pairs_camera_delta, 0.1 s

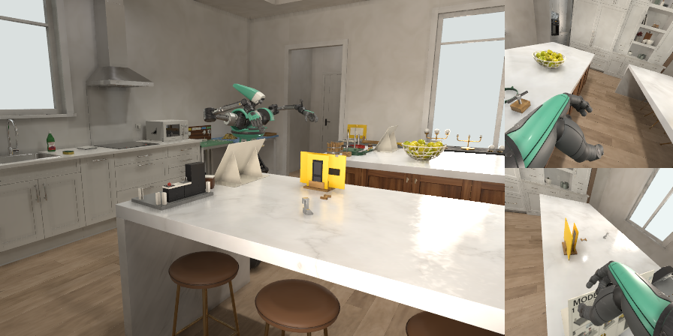R 60 -273 2430, 33 91 25, 26 17 -95, 19, tips 15 23 124, 15 71 126, 7 43 74, -10 41 65, -21 39 59. L 520 -421 3076, -7 78 -62, -100 -2 9, 64, tips 15 -7 124, 24 -86 125, 6 -86 125, -10 -40 66, -22 -40 59. Base. Camera 519, 0 -98 -19

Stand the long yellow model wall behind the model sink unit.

R: position x=-3 y=+0 z=+0 rotation rx=+0.0 ry=+0.0 rz=-0.2 grip=+1 thumb thumb_x=+0 thumb_y=+0 thumb_z=+0 index index_x=+0 index_y=-1 index_z=+0 middle middle_x=+0 middle_y=+0 middle_z=+0 ring ring_x=+0 ring_y=+0 ring_z=+0 little little_x=+0 little_y=+0 little_z=+0 | L: position x=-4 y=-2 z=+0 rotation rx=+0.0 ry=+0.0 rz=-0.2 grip=+1 thumb thumb_x=+0 thumb_y=+0 thumb_z=+0 index index_x=+0 index_y=+0 index_z=+0 middle middle_x=+0 middle_y=+0 middle_z=+0 ring ring_x=+0 ring_y=+0 ring_z=+0 little little_x=+0 little_y=+0 little_z=-1 | base forward=+6 left=+0 turn_left=-0.2
